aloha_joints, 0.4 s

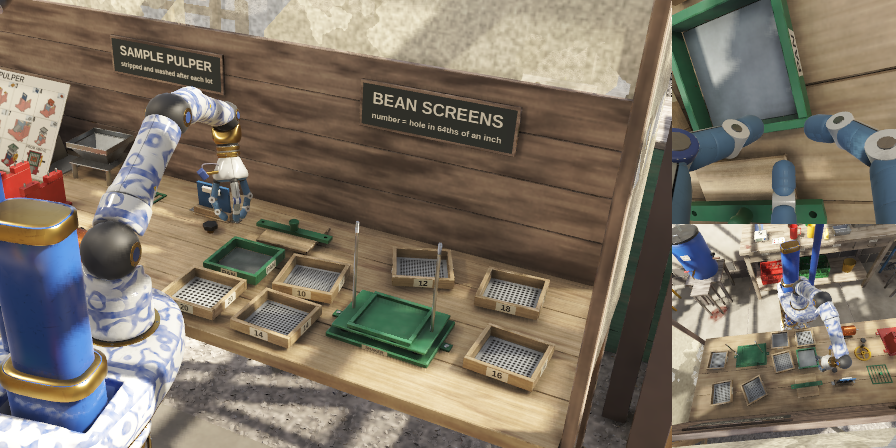R joints -1 54 -2 62 -8 81 -31, 588 -41 900, -29 -17 -94, 78 52 -34, 34, tips 0 -25 146, 22 13 146, -22 12 147. Torso joints 519. Base. Camera -1124 -730 1859, 86 21 -47, 25 -97 3
[-0.024, 0.948, -0.039, 1.079, -0.147, 1.416, -0.542, 0.24, 0.000, -0.025, 0.146, 0.022, 0.013, 0.146, -0.022, 0.012, 0.147, 0.519, 0.000, 0.000, 0.000]

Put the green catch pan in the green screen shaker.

[-0.023, 0.972, -0.039, 1.088, -0.147, 1.383, -0.537, 0.19, 0.000, -0.021, 0.145, 0.017, 0.010, 0.144, -0.016, 0.009, 0.145, 0.519, 0.000, 0.000, 0.000]
